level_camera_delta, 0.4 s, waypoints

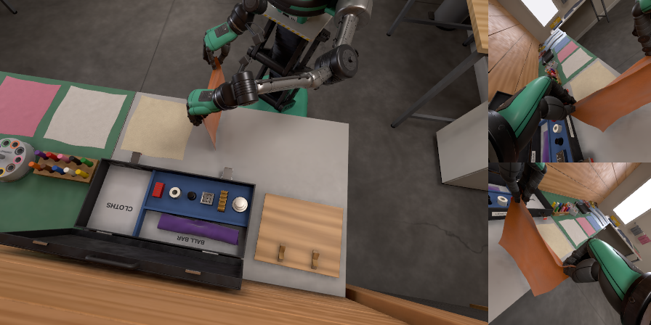R -85 661 592, -14 99 -4, -95 -15 -29, 0, tips 15 43 124, 21 53 126, 3 50 125, -12 47 121, -28 49 109. L -115 649 397, -14 99 2, 96 14 -23, 0, tips 13 -43 124, 22 -50 126, 4 -49 126, -13 -47 122, -28 -49 109. Base. Camera 1687, 1 94 35, 100 -1 0

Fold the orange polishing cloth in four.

R509524500500502501500t503527487i499482492m501494497l500501500 L510520499500498501500t505472486i497518492m501511494r500499500l500499500 B500500500
